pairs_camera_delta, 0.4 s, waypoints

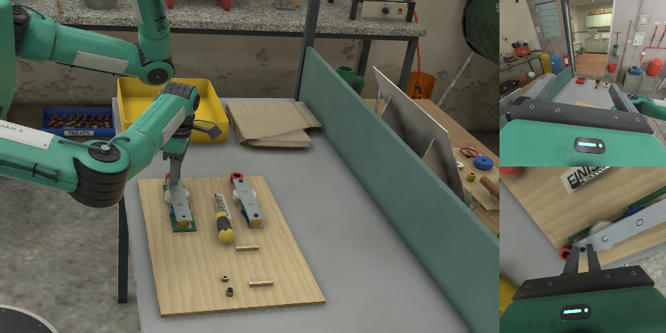R -184 26 1540, -11 87 48, -7 48 -88, 17. L -141 -389 1284, 57 50 -65, -82 38 -43, 110. Camera 1665, 11 -87 -48

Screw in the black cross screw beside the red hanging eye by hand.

R: position x=+0 y=-2 z=-1 rotation rx=+5.8 ry=-44.0 rz=-24.6 | L: position x=+0 y=+0 z=-1 rotation rx=+0.1 ry=+0.0 rz=+0.0
